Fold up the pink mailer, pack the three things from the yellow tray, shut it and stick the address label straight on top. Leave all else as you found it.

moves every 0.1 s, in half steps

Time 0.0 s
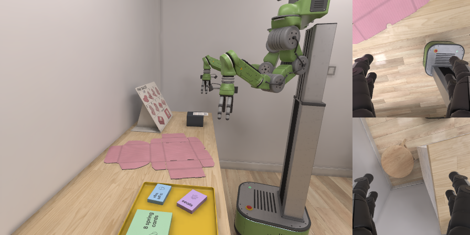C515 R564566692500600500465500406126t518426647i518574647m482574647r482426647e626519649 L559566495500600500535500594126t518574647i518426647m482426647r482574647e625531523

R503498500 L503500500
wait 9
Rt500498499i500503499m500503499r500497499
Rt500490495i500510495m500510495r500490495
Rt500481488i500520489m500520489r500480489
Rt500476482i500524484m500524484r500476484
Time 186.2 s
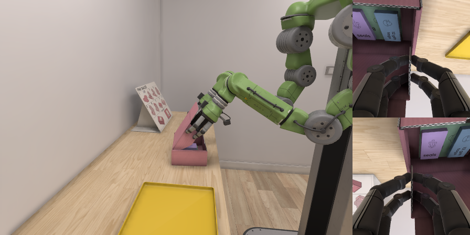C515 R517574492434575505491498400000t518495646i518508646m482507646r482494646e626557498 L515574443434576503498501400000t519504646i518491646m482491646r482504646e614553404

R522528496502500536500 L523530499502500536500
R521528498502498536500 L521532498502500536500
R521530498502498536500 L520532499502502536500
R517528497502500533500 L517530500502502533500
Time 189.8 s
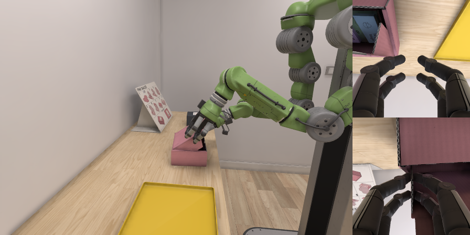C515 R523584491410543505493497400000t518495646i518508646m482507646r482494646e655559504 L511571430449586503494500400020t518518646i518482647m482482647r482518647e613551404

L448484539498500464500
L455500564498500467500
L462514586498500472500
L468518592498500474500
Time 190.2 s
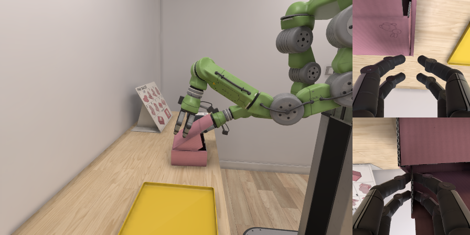C515 R523584491410543505493497400000t518495646i518508646m482507646r482494646e655559504 L503571443468595502494500400020t518518646i518482647m482482647r482518647e588541414

L474520587499500477500
L485524570500500483500
L496530551501500488500
L511532527e496500512
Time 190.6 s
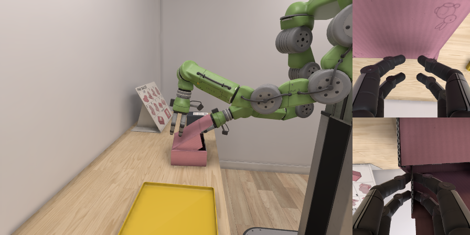C515 R523584491410543505493497400000t518495646i518508646m482507646r482494646e655559504 L499577459483598500494499400020t518518646i518482647m482482647r482518647e576534424

L519528508e512510501
L514516500e511510498
L506504499e502504501
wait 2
Rt500511494i500485493m500483492r500517491 Lt500506500i500492500m500494500r500506500
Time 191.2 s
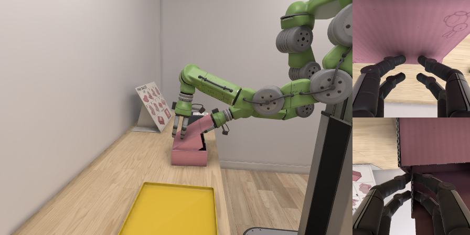C515 R523584491410543505493497400000t518495646i518508646m482507646r482494646e655558504 L501580460482598501494500400019t518518646i518483646m482482647r482518647e578535424

Rt500499500i500499500m500499500r500501500 Lt500511500i500485500m500489500r500511500
Ri500501500m500501500r500499500 Lt500517500i500477500m500484500r500516500
Rt500499500i500502500m500501500r500499500 Lt500523500i500471499m500482500r500518500
Rt500499499i500502499m500501499r500498499 Lt500524499i500468498m500482500r500519500
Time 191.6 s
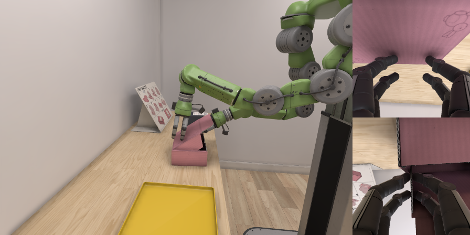C515 R523584491410542505493497400001t518493647i518509646m482509647r482492647e655558504 L501580460482598501494500400046t518532646i518469646m482470647r482530647e578535424

Rt500498499i500503499m500502499r500498499 Lt500512500i500472497
Rt500491499i500509500m500508499r500491499 Lt500503500i500480497
Rt500488500i500510501m500509500r500490500 L503500500500500500500t500497501i500490499
Rt500489500i500506502r500492501 Li500508502
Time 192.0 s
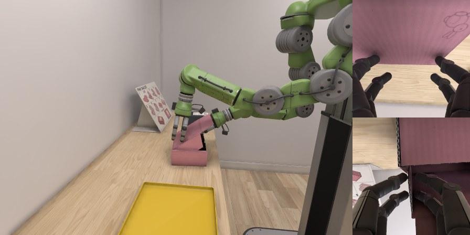C515 R523584491410542505493497400012t518486646i518515645m482513646r482487646e655558504 L501580460482598501494500400093t518549646i518439643m482455647r482545647e578536424

Rt500496500i500502501 Lt500497500i500515503
Rt500501500 Lt500496500i500515503
Re500508500 Lt500498500i500506502m500502500r500498500
Lt500495500i500512501m500510499r500489499
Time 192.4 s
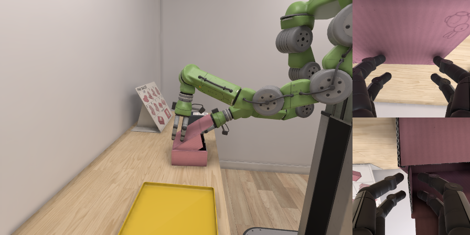C515 R523584491410542505493497400022t518481646i518519647m482518647r482482647e655559504 L501580460482598501494500400081t518545647i518448646m482455647r482546647e578536424

Lt500490499i500519500m500518498r500481498
Lt500487499i500522499m500518498r500481498
R501500498 Lt500505500i500500501m500491500r500509500
R507498497 Li500492500r500516501
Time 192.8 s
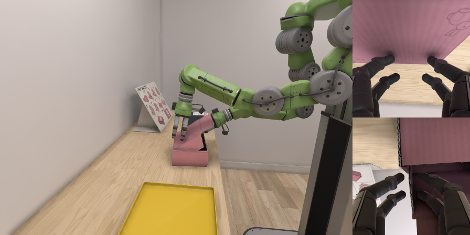C515 R523584491410542505493497400021t518481646i518519647m482518647r482482647e655559504 L501580460483598501494500400056t518536646i518464646m482470646r482530645e578536424

R521490498 Li500488500m500484501r500516501
R534482500 Li500489500
R545476505501500498500 Li500491500
R544478521502500494500
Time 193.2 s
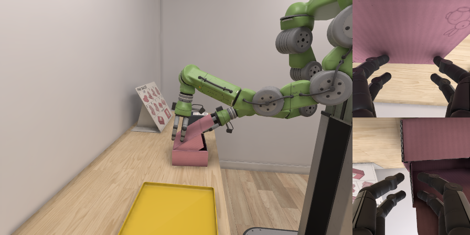C515 R528581491410543505493497400021t518481646i518519647m482519647r482482647e661557505 L501580460483598501494500400075t518546646i518454646m482454647r482545646e578536423

R529482549500500486500
R516486565501498481500 L503500500
R508488559503498482500 L504504498i500499500
R507490546503500482500 L508508499
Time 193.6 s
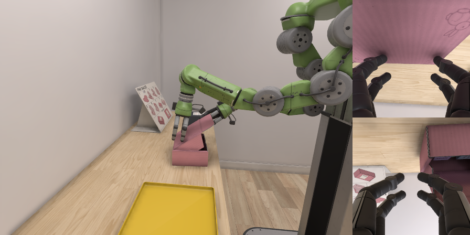C515 R534578502415552505493498400021t518481646i518519647m482519647r482482647e663555498 L501580460482598501494500400079t518546646i518450646m482454647r482546646e578536423

R512492525503498482500 L511514498i500500501
R519496504501498481500 L513516499i500501501
R526498491499500477500 L513518499i500502501
R529498486498500472500 L511520498i500503501
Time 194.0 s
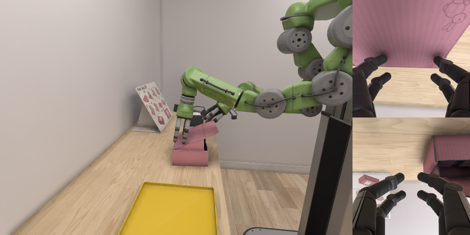C515 R538578506425566504494500400021t518481646i518519647m482519647r482482647e660555496 L503583460482598502495501400079t518546646i518451647m482454647r482546646e580538423

R530496485497500469500 L509520497
R531496483497500469500 L508520499i500503500
R529498483499500470500 L507516497i500504500
R524498483498500474500 L505510496
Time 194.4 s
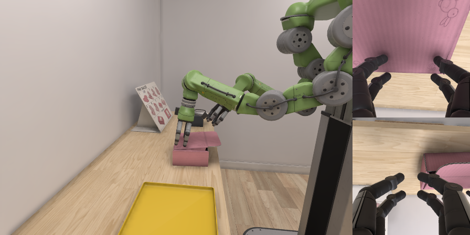C515 R545577503441581503495500400021t518481646i518519647m482519647r482482647e654554498 L504586460483598502495501400078t518546646i518452646m482454647r482546646e581540422

R516498467499500480500 Li500504500
R508498447500500483500 Li500505500
R502500431499500480500 Li500505501
R497500420498500479500 Li500505501
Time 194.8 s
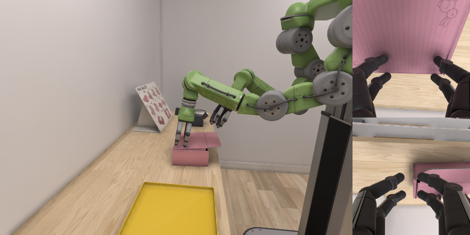C515 R547578492454589503494500400021t518481646i518519647m482519647r482482647e646554501 L504586460482598502495501400077t518546646i518452646m482454647r482546646e581540422

R498502416498500479500 Lt501500500i500505501
R502504421499500480500 Li500506501
R504522445498500482500
R505540472498500486500 L501502498
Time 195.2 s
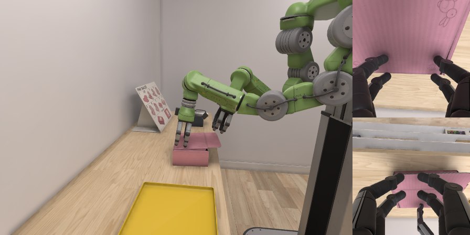C515 R548580477468595503494501400021t518481646i518519647m482519647r482482647e634553499 L504586460483598502494501400077t519546646i518452647m482454647r482546646e581540422

R505542489499498492500 L492490504t499500500
R504536498499498494500 L476476513i500507500
R500528500497500493500 L451474525498500499500i500503499
R500522500499500492500 L432488531499500494500i500498499
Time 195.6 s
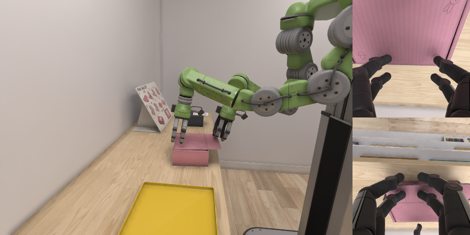C515 R548588475473596501494500400021t518481646i518519647m482518647r482482647e633554499 L498583463484599501494500400071t518546646i518459647m482454647r482546646e575535426

R500512500 L427506532499500494500i500496500
L433520529499500494500i500496500
L464536516
L495548504e493500503
